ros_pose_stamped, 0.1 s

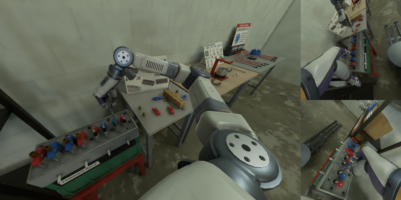R 479 -122 238, 1 0 -100, 14 99 0, 0, tips 15 38 124, 16 56 125, 7 45 64, -10 43 57, -22 42 52. L 409 285 320, 1 0 -100, -34 94 -1, 96, tips 15 12 123, 21 -106 124, 4 -106 125, -13 -107 122, -28 -104 102. Base. Head -40 40. Camera 115 -54 551, 59 -49 -64, -64 -77 0
right_pose: {position: {x: 0.4786, y: -0.1221, z: 0.2383}, orientation: {x: 0.071, y: 0.997, z: 0.000, w: 0.003}}
right_gripper: {position: 0.0000}
right_thumb: {thumb_x: 0.0152, thumb_y: 0.0381, thumb_z: 0.1242}
right_index: {index_x: 0.0160, index_y: 0.0564, index_z: 0.1254}
right_middle: {middle_x: 0.0066, middle_y: 0.0448, middle_z: 0.0640}
right_ring: {ring_x: -0.0100, ring_y: 0.0427, ring_z: 0.0570}
right_little: {little_x: -0.0219, little_y: 0.0416, little_z: 0.0518}
left_pose: {position: {x: 0.4093, y: 0.2851, z: 0.3200}, orientation: {x: -0.175, y: 0.985, z: -0.002, w: 0.003}}
left_gripper: {position: 0.0960}
left_thumb: {thumb_x: 0.0150, thumb_y: 0.0120, thumb_z: 0.1231}
left_index: {index_x: 0.0211, index_y: -0.1057, index_z: 0.1242}
left_middle: {middle_x: 0.0040, middle_y: -0.1062, middle_z: 0.1253}
left_ring: {ring_x: -0.0125, ring_y: -0.1069, ring_z: 0.1215}
left_little: {little_x: -0.0281, little_y: -0.1044, little_z: 0.1022}
base: {forward: 0.0000, left: 0.0000, turn_left: 0.000}
head: {pan: -0.695, tilt: 0.701}

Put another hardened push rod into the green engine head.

right_pose: {position: {x: 0.4786, y: -0.1239, z: 0.2054}, orientation: {x: 0.071, y: 0.997, z: -0.002, w: 0.044}}
right_thumb: {thumb_x: 0.0160, thumb_y: 0.0454, thumb_z: 0.1221}
right_index: {index_x: 0.0170, index_y: 0.0493, index_z: 0.1231}
right_middle: {middle_x: 0.0066, middle_y: 0.0449, middle_z: 0.0639}
right_ring: {ring_x: -0.0101, ring_y: 0.0429, ring_z: 0.0569}
right_little: {little_x: -0.0215, little_y: 0.0416, little_z: 0.0517}
left_pose: {position: {x: 0.4094, y: 0.2847, z: 0.3201}, orientation: {x: -0.175, y: 0.985, z: -0.002, w: 0.003}}
base: {forward: 0.0000, left: -0.0002, turn_left: 0.000}
